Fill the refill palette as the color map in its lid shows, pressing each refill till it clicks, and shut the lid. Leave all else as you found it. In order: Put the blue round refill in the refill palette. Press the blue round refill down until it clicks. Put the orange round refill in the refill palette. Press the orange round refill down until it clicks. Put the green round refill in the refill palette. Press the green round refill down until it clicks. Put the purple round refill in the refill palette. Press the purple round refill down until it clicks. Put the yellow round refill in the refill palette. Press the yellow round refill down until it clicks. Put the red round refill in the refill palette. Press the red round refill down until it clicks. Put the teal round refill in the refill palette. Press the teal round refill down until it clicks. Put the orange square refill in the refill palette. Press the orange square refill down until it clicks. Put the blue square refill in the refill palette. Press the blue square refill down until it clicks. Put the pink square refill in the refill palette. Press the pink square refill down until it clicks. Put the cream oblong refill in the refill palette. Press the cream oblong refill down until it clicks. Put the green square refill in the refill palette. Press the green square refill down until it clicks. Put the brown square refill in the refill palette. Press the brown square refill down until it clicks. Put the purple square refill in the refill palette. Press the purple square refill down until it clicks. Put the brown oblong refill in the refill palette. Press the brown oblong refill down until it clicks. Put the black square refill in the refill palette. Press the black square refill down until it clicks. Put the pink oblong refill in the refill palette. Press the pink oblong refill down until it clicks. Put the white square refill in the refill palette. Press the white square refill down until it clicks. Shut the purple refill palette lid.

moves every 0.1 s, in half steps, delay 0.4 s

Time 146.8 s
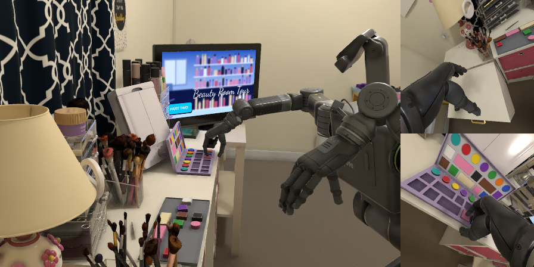C516 R521630648496600500400496509020t515522624i515570625m507543574r490540566l479539559e622574666 L561580433500600500597500524096t515512623i521394624m504394625r487393622l472396602e638568395

R482454437i501500500
R472478409i500498500
R468494397i500498500
R468498397
R467498396500502500500
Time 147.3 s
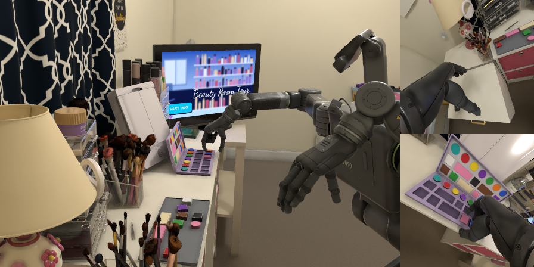C516 R520622644500600500400500509029t515518624i515579626m507543574r490540566l479539559e620574667 L560580434500600500597500524096t515512623i521394624m504394625r487393622l472396602e638568395

R469498394
R470498396e404504473
R471498398e403498464
R470498396
R468498397
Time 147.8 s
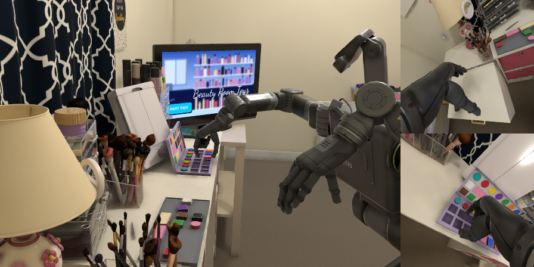C516 R512621617501600500401501510028t515517624i515577626m507543574r490540566l479539559e601574665 L560580434500600500597500524096t515512623i521394624m504394625r487393622l472396602e638568395

R469498394
R471498398
R471498398e416498427
R470498399e423496423
R470496396e427496415
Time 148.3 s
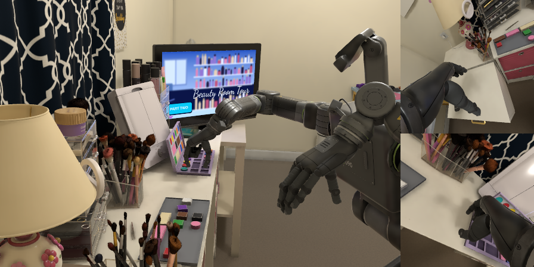C516 R503621589501600500401501510028t515517624i515577626m507543574r490540566l479539559e575575654 L560580434500600500597500524096t515512623i521394624m504394625r487393622l472396602e638567395

R471498398500502500500e433500410
R468498397e439500408
R470498399e447500405
R470498399e456500404
R471496398e464500401
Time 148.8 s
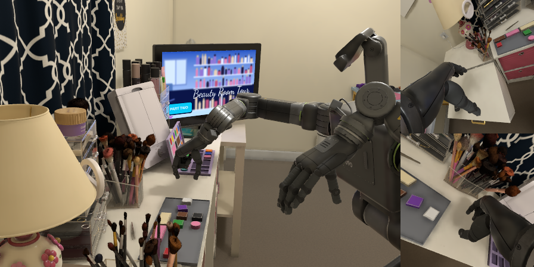C516 R495621561501600500401501510028t515517624i515577626m507543574r490540566l479539559e553574634 L560580434500600500597500524096t515512623i521394624m504394625r487393622l472396602e639567395

R471498398e470500396
R471500400e477500396
R470504403
R474510413
R484522443
